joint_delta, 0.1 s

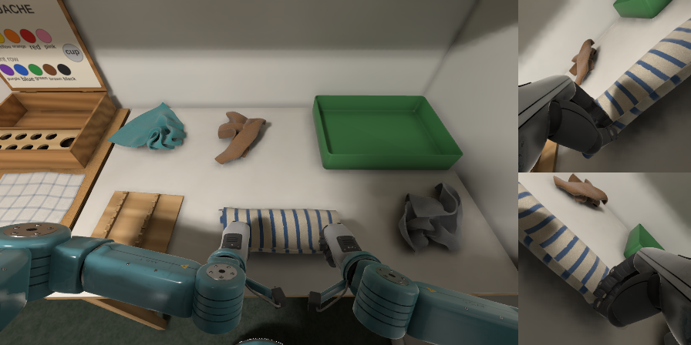R joints 22 45 -69 135 -14 -84 76, 342 -150 51, 14 0 -99, 99 1 14, 0, tips 16 46 121, 22 56 124, 4 55 123. L joints 51 23 -99 124 -4 -102 98, 347 40 51, 14 0 -99, -99 -1 -14, 0, tips 16 -43 122, 17 -56 125, 5 -52 124. Torso joints 326. Base. Head 0 52. Camera 137 0 595, 62 0 -78, 0 -100 0

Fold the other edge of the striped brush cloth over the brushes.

R491499494485481516509500t502515493i498487494m500496498 L498500482487486511515500t502481491i502518492m500504498 B500500500
